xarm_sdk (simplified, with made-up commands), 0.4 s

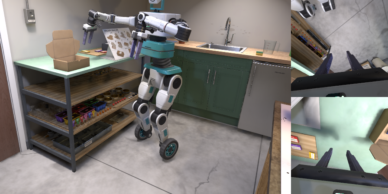R 443 -484 1005, 11 -35 -93, 91 41 -5, 59. L 403 179 1001, 24 -3 -97, 11 99 0, 60. Base. Camera 1283 1402 1307, -59 -72 -37, -79 62 5
right.set_servo_cartesian([442.5, -484.1, 1005.3, -177.0, 21.3, 115.4])
right.set_gripper_position(391)
left.set_servo_cartesian([402.7, 178.9, 1001.3, -179.8, 14.0, 173.6])
left.set_gripper_position(398)
base.move(0.0, 0.0, 0.0)

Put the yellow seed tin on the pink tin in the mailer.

right.set_servo_cartesian([395.6, -599.9, 991.3, -174.3, 22.3, 116.5])
left.set_servo_cartesian([402.7, 178.9, 1001.4, -179.8, 14.0, 173.6])
base.move(0.2, 0.0, 0.0)
